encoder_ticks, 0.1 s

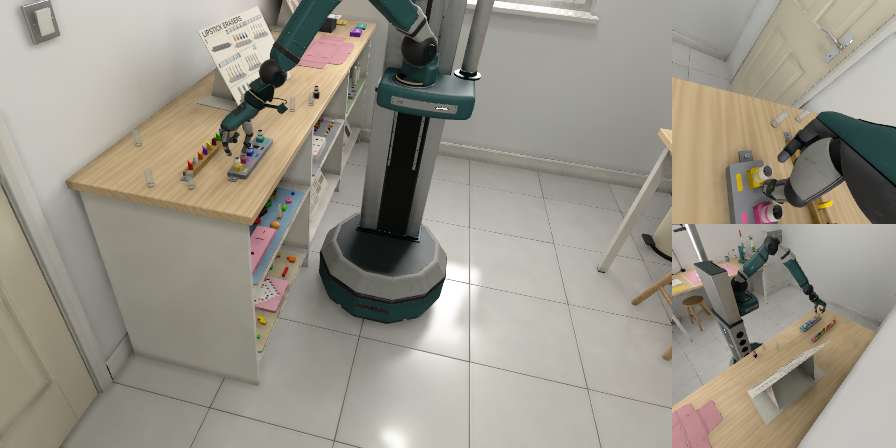R joints 48 40 103 -2 -1, 482 -445 874, 2 -4 -100, 68 -73 4, 16, tips 15 25 124, 15 69 125, 6 44 74. Torso joints 619. Base. Camera 1544 52 1526, -77 -14 -62, -23 97 6
2594,2502,3220,2021,2035,16,15,25,124,15,69,125,6,44,74,619,0,0,2048

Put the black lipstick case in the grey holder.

2595,2500,3222,2020,2034,16,16,24,125,15,68,125,6,44,74,619,-31,0,2048
